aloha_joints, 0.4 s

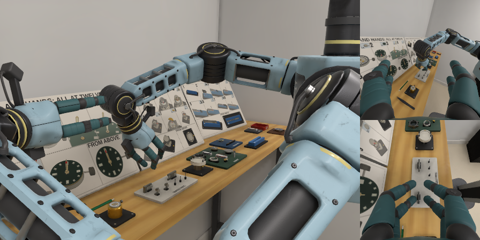R joints 102 6 -116 71 -79 106 74, 484 -130 101, -16 -57 -81, -96 26 0, 14, tips 19 -15 131, 19 15 131, -19 15 131, -19 -15 131. L joints 33 41 -5 90 -55 83 -137, 507 194 280, 10 -99 -7, -97 -11 22, 112, tips 19 66 131, 19 -66 131, -19 -66 131, -19 66 131. Torso joints 712. Base. Camera 152 664 397, 29 -93 -21, -95 -30 1
[0.584, 0.723, -0.093, 1.576, -0.958, 1.448, -2.385, 1.00, 0.019, 0.066, 0.131, 0.019, -0.066, 0.131, -0.019, -0.066, 0.131, -0.019, 0.066, 0.131, 1.787, 0.113, -2.020, 1.246, -1.384, 1.857, 1.297, 0.12, 0.019, -0.015, 0.131, 0.019, 0.015, 0.131, -0.019, 0.015, 0.131, -0.019, -0.015, 0.131, 0.712, 0.000, 0.000, 0.000]

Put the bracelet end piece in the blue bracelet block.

[0.585, 0.723, -0.094, 1.576, -0.958, 1.449, -2.386, 1.00, 0.019, 0.066, 0.131, 0.019, -0.066, 0.131, -0.019, -0.066, 0.131, -0.019, 0.066, 0.131, 1.776, 0.109, -2.026, 1.236, -1.390, 1.849, 1.295, 0.12, 0.019, -0.014, 0.131, 0.019, 0.015, 0.131, -0.019, 0.015, 0.131, -0.019, -0.015, 0.131, 0.712, 0.000, 0.000, 0.000]
